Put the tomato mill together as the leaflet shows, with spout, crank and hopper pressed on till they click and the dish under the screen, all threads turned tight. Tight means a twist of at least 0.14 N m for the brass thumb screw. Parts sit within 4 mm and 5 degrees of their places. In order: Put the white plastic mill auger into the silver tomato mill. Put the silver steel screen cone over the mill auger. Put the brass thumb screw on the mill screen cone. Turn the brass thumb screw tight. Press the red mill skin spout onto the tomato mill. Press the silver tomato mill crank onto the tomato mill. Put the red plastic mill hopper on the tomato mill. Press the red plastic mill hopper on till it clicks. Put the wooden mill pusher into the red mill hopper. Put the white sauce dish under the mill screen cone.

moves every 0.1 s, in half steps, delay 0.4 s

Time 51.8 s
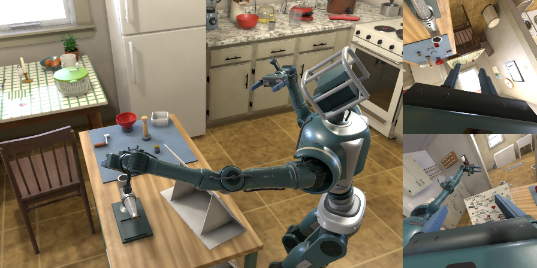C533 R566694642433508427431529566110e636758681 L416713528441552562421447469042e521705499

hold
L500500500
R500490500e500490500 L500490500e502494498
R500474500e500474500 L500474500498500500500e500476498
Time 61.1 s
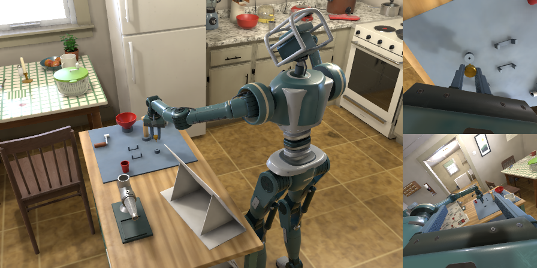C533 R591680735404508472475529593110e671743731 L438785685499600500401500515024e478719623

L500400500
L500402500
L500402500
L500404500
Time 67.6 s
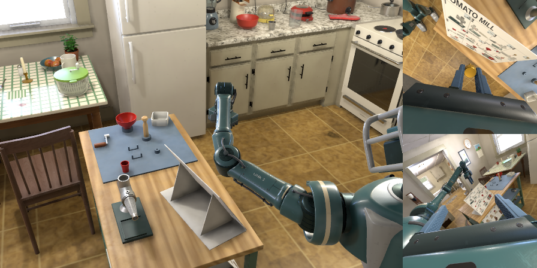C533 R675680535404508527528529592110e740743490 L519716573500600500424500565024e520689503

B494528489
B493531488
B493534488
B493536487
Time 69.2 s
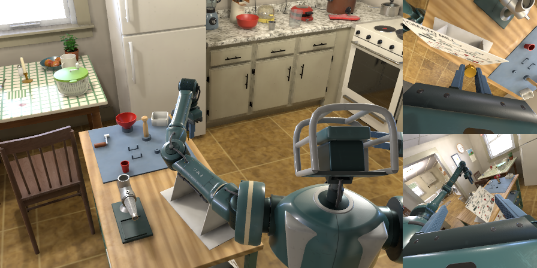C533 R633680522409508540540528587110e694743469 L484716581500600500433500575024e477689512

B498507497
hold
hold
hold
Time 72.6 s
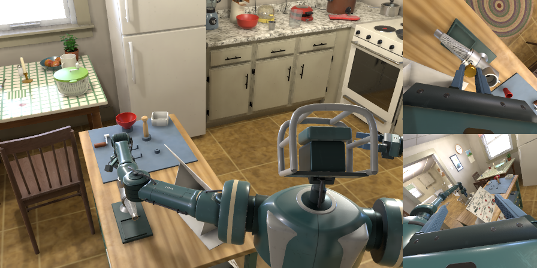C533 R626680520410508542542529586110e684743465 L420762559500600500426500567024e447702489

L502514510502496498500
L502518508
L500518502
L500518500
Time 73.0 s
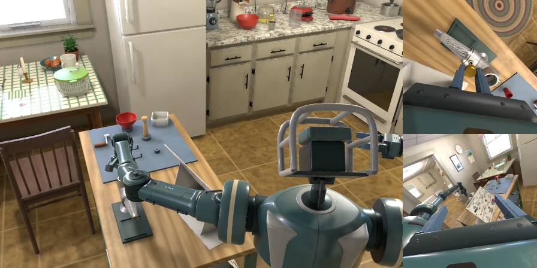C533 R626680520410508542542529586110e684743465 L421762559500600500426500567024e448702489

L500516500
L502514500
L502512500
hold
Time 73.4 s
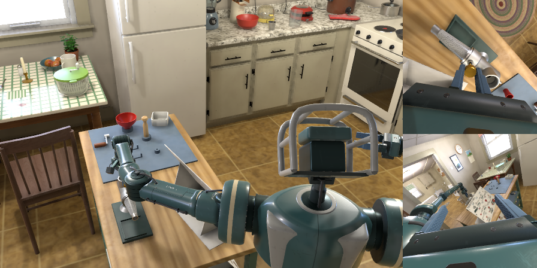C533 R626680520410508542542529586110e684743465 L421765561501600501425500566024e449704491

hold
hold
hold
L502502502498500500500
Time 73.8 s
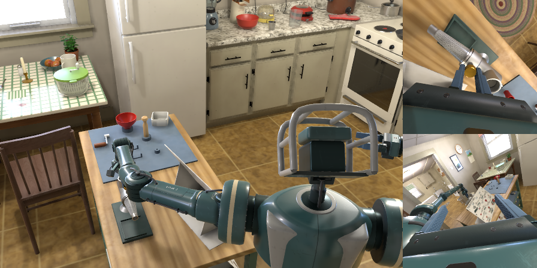C533 R626680520410508542542529586110e683743465 L421768561500600501425499566024e449704491

hold
L500502502500502500500
L500502500500508498500
L502502500500516498500
L502502502500526500500
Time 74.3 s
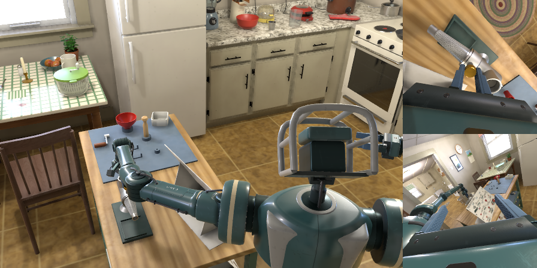C533 R626680520410508542542529586110e683743465 L421768561500600500425500566024e449704491

L500502502500534500500
L500502502500536500500
L500502502500536500500
L500502502500538500500
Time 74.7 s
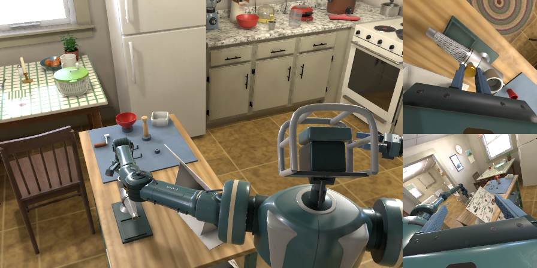C533 R626680520410508542542529586110e684743465 L421768560500600500431500572024e449705491

L500502502500538500500
L500502502500538500500
L500502502500538500500
L499502504500536500500
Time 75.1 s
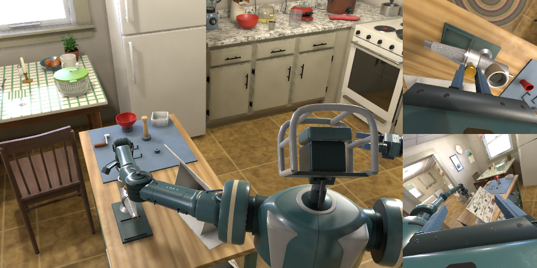C533 R626680520410508542542528586110e684743465 L421768560500600500453500588024e449705491

L499502504500536500500
L499502504500538500500
L499502504502538500500
L499502504502538500500
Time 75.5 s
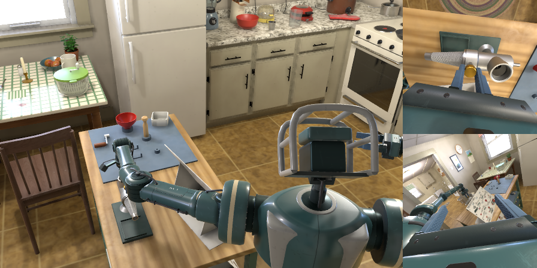C533 R626680520410508542542528586110e683743465 L421768560500600500479500598024e449705491

L499502506500538500500
L499502506502536500500
L499502506502538500500
L499502506502538500500
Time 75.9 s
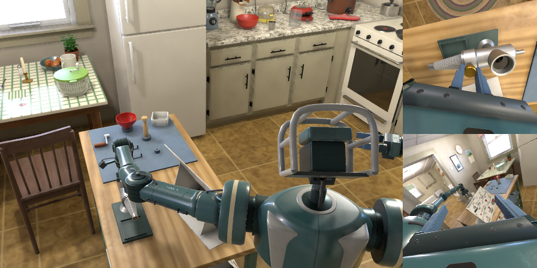C533 R626680520410508542542528586110e684743465 L421768560500600500507500600024e449705491

L500502508502538500500
L500502508502538502500
L500502508502538502500
L500502508502536500500
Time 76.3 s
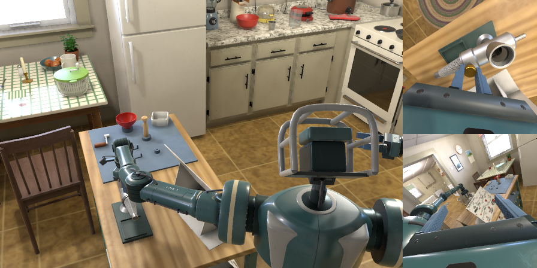C533 R626680520410508542542528586110e684743465 L421768560501600500535500594024e449705491

L500502508502540500500
L500502510504560501500
L500502510504582501500
L502502510504596499500e500492502
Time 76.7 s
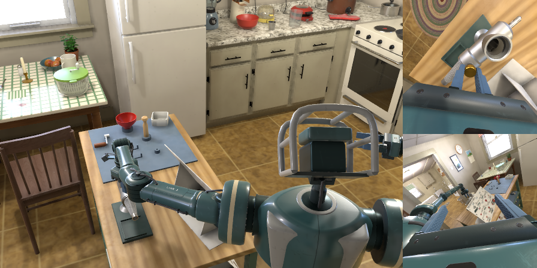C533 R626680520410508542542528586110e683743465 L421768560501600499559500581024e449705491

L502502510504604499500
L503502512504608499500
L505502511504608499500
L506502511504608499500
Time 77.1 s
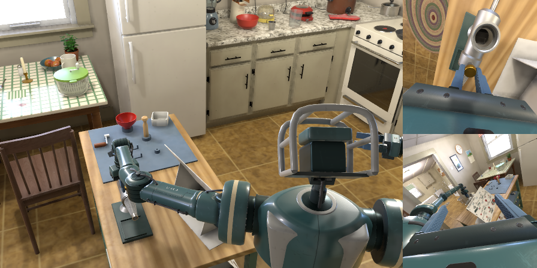C533 R626680520410508542542528586110e683743465 L421768559501600499591500542024e449705491

L506502511504610499500
L508502510504610499500
L508502510503608497500
L510502510503610497500
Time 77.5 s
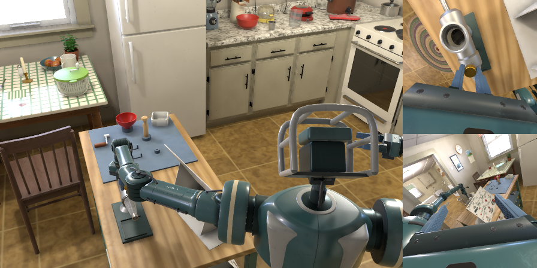C533 R626680520410508542542528586110e683743465 L420768559500600499594500465024e449704492

L510502508504610499500
L512502508504610499500
L511502506503610497500
L511502506502608498500
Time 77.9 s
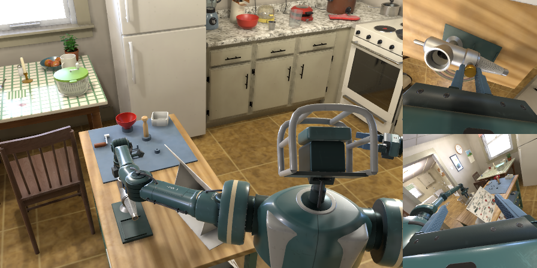C533 R626680520410508542542528586110e683743465 L420768560500600499539499408024e449704492

L511502504502604498500
L511502504502584498500
L511500502502556498500
L511500502500528498500
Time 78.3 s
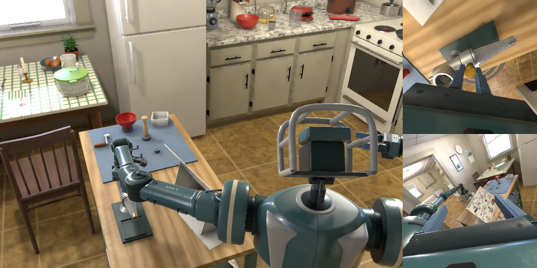C533 R626680520410508542543528586110e683743465 L420768560500600500460500408024e449705492

L509500502500510498500
hold
hold
L508502500500500498512
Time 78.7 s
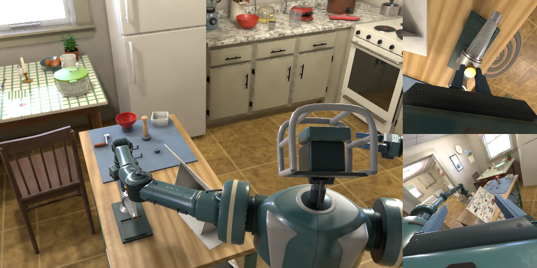C533 R626680520410508542543529586110e684743465 L420768561500600501419500441024e449705492

hold
L506500501
hold
hold
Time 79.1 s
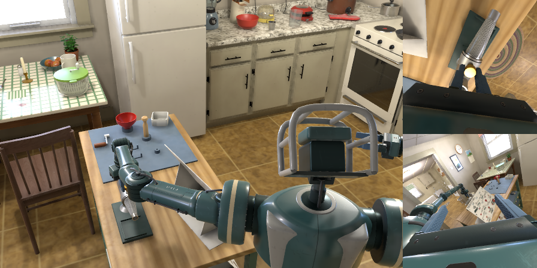C533 R626680520410508542542529586110e684743465 L420768561500600500418500443024e449705492

hold
L500500498500492498500
L500500498500454498500
L500500500500414500500
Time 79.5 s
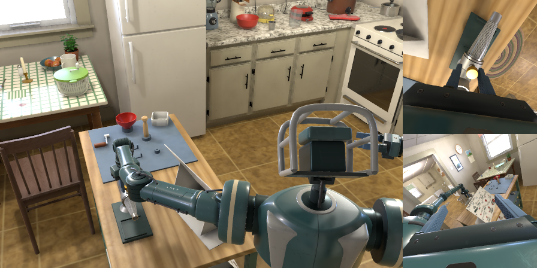C533 R626680520410508542543529586110e684743465 L421769561500600500418500443036e449705492

L500500500500396500500
L500500500500394498500
L500500500498392498500
L500500500498392498500e501494504
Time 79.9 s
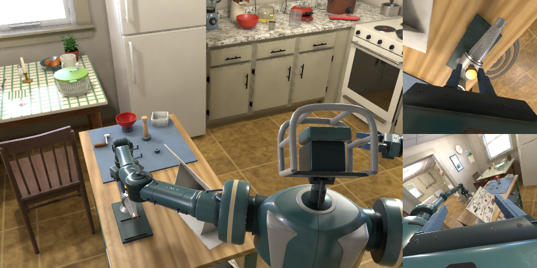C533 R626680520410508542542529586110e684743465 L421768560501600500434501425036e449705492

L500500500500394500500
L500500500500394500500
L500500500498392498500
L500500500498392498500
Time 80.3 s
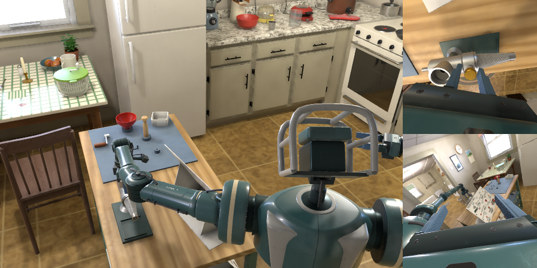C533 R626680520410508542542529586110e684743465 L421768560501600500509500400036e449705492

L500500500500394500500
L500500500500392500500
L500500500500392498500
L502500500498392498500
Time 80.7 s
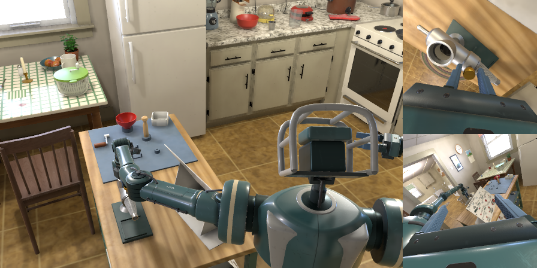C533 R626680520410508542542529586110e683743465 L421768561501600500578499438036e449704492

L500500500498394500500
L500500500498394500500
L500500500500394498500
L500500500500392498500
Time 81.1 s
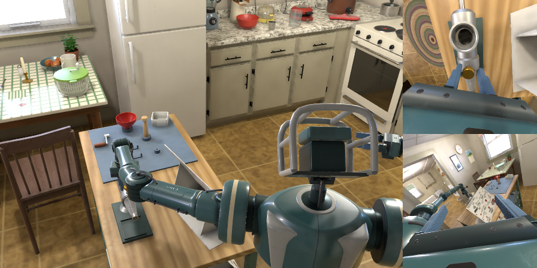C533 R626680520410508542542529586110e683743465 L421768560501600500597499525036e449705491

L500500500498392500500
L500500500498392500500
L500500500500392500500
L500500500500392498500e498492502
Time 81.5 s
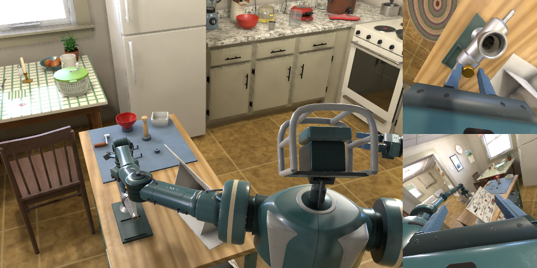C533 R626680520410508542542529586110e683743465 L421768561501600501558499582036e449705491

L500500500500392498500
L500500500498392498500
L500502498498392498500
L500500500498394500500
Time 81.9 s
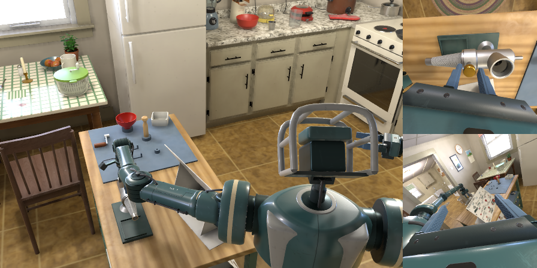C533 R626680520410508542542529586110e683743465 L421768560501600501480500598036e449705491

L500500500498394500500
L500500500500400498500
L500500500500438498500
L500500500500478500500
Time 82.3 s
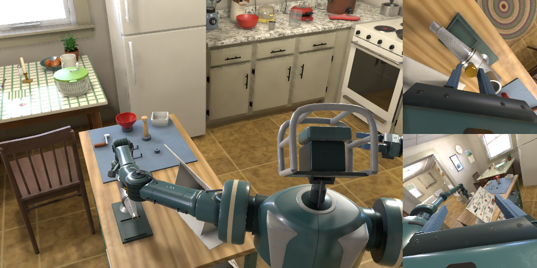C533 R626680520410508542542529586110e683743465 L421769560501600500415501552036e449704492

hold
hold
L500500500500500500481
hold
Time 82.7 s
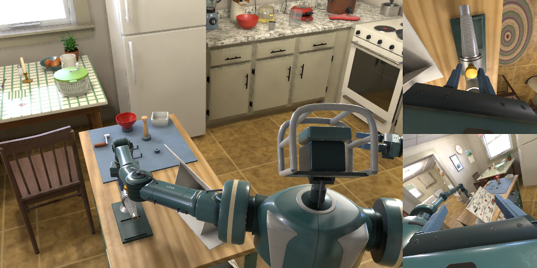C533 R626680520410508542542529586110e683743465 L421769560501600500400501497036e449704492

hold
hold
L506500501500508498500
L506500501500546498500
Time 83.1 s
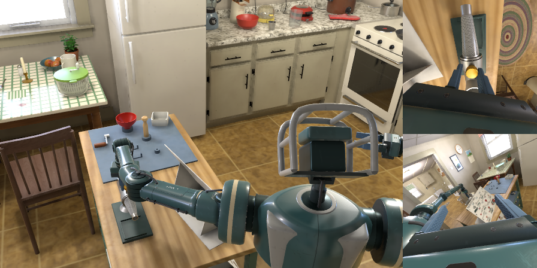C533 R626680520410508542542529586110e683743465 L421769561500600500400500496029e449704491

L506500501500586500490
L506500501500606500500
L506500501502610500500
L504498501502610500500
